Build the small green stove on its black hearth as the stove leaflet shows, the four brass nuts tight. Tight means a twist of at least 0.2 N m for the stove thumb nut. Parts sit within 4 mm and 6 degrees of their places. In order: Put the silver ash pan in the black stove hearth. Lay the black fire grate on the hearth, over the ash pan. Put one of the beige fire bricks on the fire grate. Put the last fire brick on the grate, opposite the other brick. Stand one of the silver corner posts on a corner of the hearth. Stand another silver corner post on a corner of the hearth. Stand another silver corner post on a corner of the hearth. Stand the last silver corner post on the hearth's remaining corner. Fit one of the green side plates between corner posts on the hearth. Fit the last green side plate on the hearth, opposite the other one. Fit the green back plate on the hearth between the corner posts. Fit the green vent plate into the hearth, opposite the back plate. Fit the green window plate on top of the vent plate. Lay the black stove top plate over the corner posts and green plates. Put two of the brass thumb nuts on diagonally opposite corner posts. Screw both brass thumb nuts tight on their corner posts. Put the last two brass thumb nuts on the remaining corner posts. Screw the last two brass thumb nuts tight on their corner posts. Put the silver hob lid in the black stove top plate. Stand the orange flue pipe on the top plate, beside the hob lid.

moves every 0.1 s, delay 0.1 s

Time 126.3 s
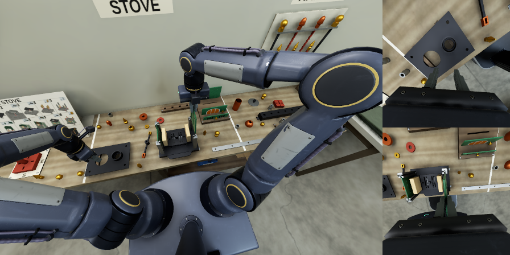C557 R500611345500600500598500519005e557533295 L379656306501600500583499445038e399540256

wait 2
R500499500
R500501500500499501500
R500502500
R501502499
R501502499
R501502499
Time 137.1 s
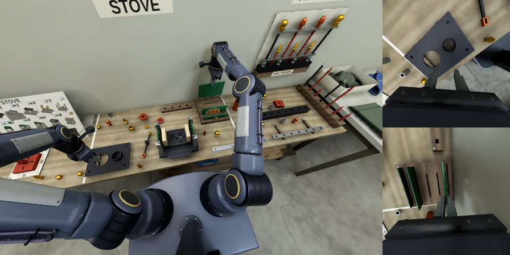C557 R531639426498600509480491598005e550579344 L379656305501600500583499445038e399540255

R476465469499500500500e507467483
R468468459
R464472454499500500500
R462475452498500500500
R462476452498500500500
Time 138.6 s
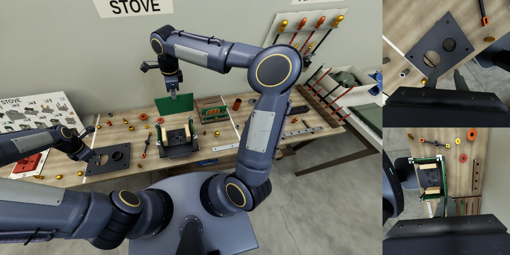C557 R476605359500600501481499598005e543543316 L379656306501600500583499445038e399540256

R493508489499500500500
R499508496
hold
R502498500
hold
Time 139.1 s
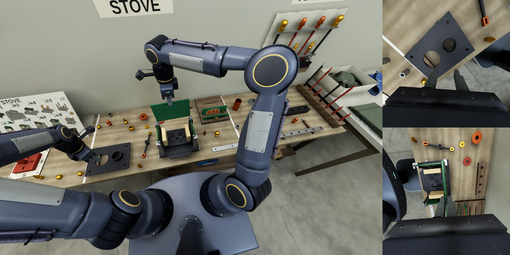C557 R473610355500600500481500598005e541543316 L379656306501600500583499445038e399540256

hold
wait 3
R501497499500500501500
R502498499500500503500
R502500499500500504500
R502501499
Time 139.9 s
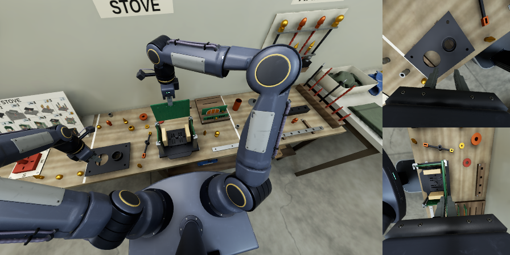C557 R473611355497600500481500598005e542543316 L379656306501600500583499445038e399540256

R501501499
R501501499
R501501499
R501501499
R501501499
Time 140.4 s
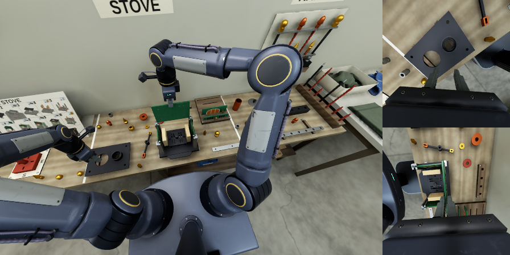C557 R473613355496600500481500598005e543543316 L379656306501600500583499445038e399540256

R501502499
R501502499
R501501499
R501500499
R501500499
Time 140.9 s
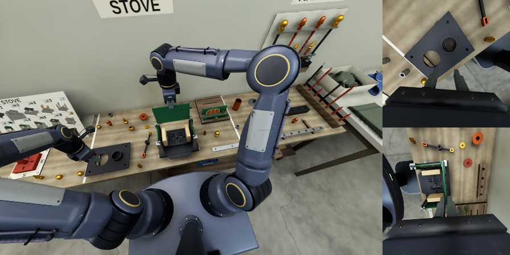C557 R473616355497600500481500598005e543544317 L379656306501600500583499445038e399540256

R501499499
hold
hold
hold
R501504499e502504505
R501513499e501506507
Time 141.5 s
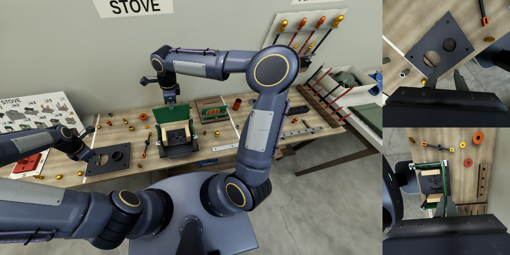C557 R473618355497600500481500598005e542544317 L379656306501600500583499445038e399540256

R501523499
R501529499
R501532499
R501531499
R501529499
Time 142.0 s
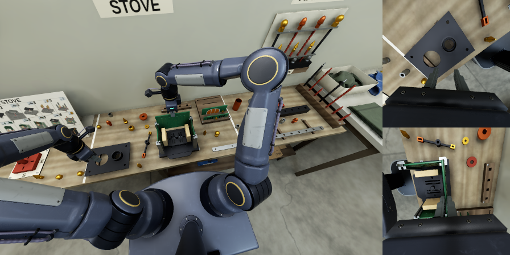C557 R473634355496600500481500598005e542547322 L379656306501600500583499445038e399540256

R501525499
R501519499
R501511499
R501505499
R501503499
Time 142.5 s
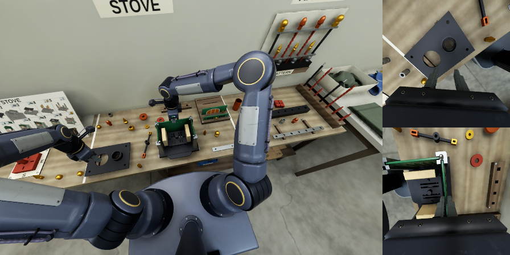C557 R473647355496600500481500598005e539552326 L379656306501600500583499445038e399540256

hold
hold
R501496499
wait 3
R501499500500500500512
hold
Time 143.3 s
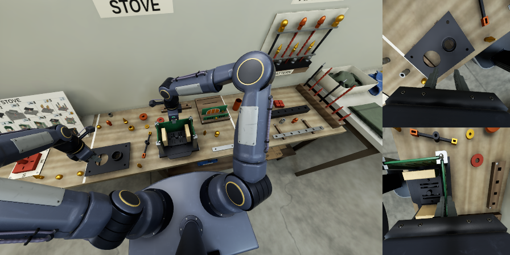C557 R473647355496600500481500598005e539552327 L379656306501600500583499445038e399540256

hold
hold
hold
R501500499
hold
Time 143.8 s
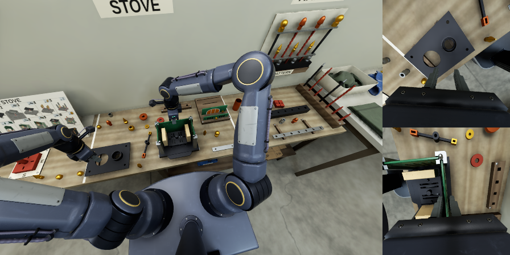C557 R473647356496600500481500598017e539552327 L379656306501600500583499445038e399540256

hold
hold
hold
R501493499
R503485499
R511476503
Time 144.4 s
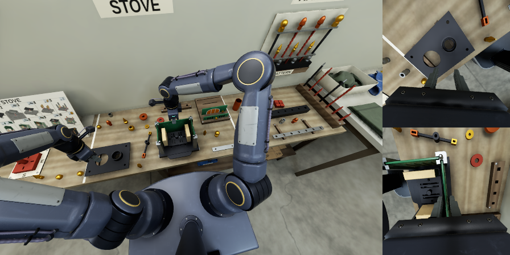C557 R473646356496600499481500598017e539552326 L379656306501600500583499445038e399540256

R522470509500500500509
R535475515
R545485521
R552494524500500499500
R554500525
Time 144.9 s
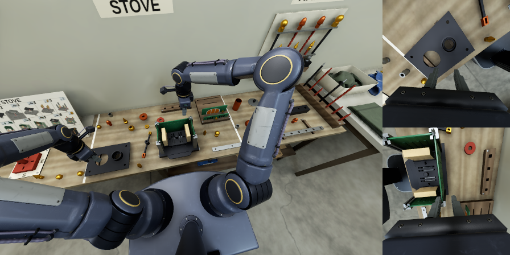C557 R490634363497600499481500598026e550547321 L379656306501600500583499445038e399540256

R556504526501500499500
R557507526501500499500
R554510524
R554513525500500499500
R549517523
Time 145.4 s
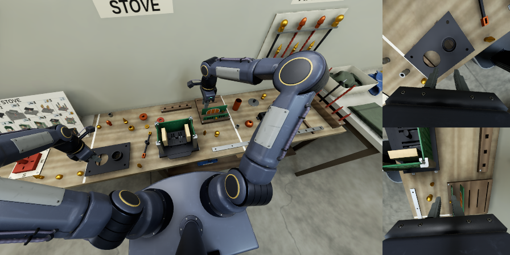C557 R520638377498600500481500598026e563548319 L379656306501600500583499445038e399540256

R544522520501500499500
R535528516
R527531513501500499500
R517534508
R510534504
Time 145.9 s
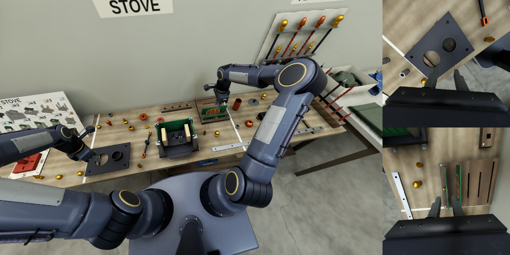C557 R539653387499600500481500598026e570556324 L379656306501600500583499445038e399540256

R504525501e503514511
R501514499
R500506499
R500501499
hold
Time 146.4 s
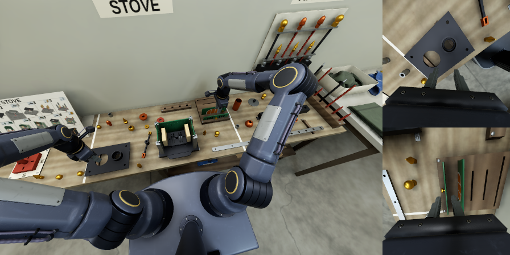C557 R541663388500600501480499598026e571561328 L379656306501600500583499445038e399540256

hold
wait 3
R500507499
R500515499
R501524498499500500500
R501527498
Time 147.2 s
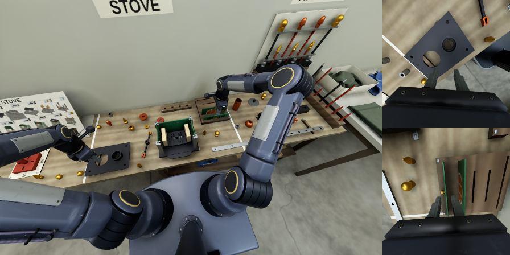C557 R541667387500600500481500598026e571563330 L379656306501600500583499445038e399540256

R500523499
R500514499
hold
R500501499
hold
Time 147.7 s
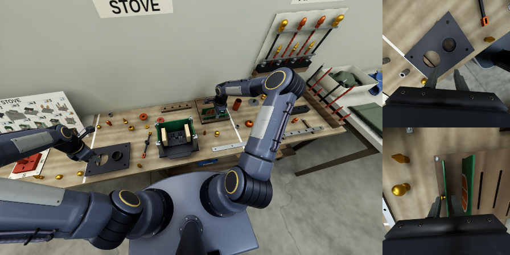C557 R541676387500600500481500598026e570568334 L379656306501600500583499445038e399540256

R500500499500500499474
R501499499
hold
hold
hold
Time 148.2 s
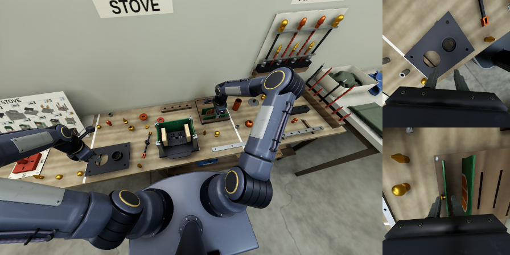C557 R541676387501600500481500598018e570568334 L379656306501600500583499445038e399540256

hold
hold
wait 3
R500492499
R500482499
R500467500
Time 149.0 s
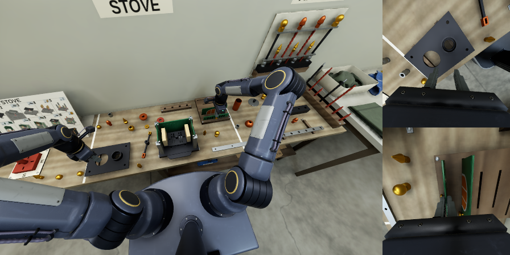C557 R541673387501600500481500598005e570566332 L379656306501600500583499445038e399540256

R500456500
R500451500
R499450499
R497451497
R494453493
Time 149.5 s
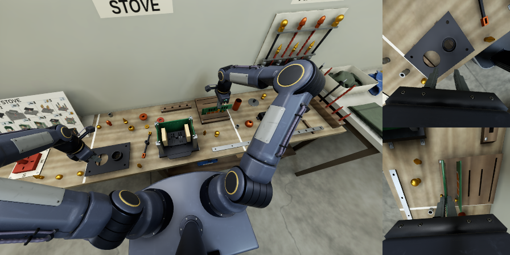C557 R540648387500600500481500598005e570555323 L379656306501600500583499445038e399540256

R489456488
R483459482
R476464474
R469468467
R463476462
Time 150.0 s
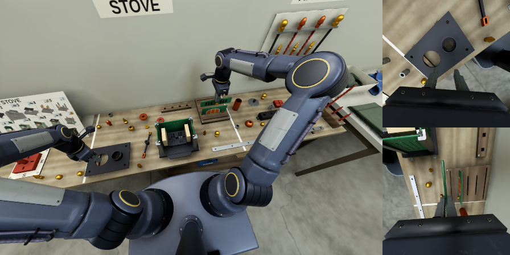C557 R531629378501600500481500598005e568546314 L379656306501600500583499445038e398540256

R460482459
R459488457
R459492457e493493491
R458494457
R458495457
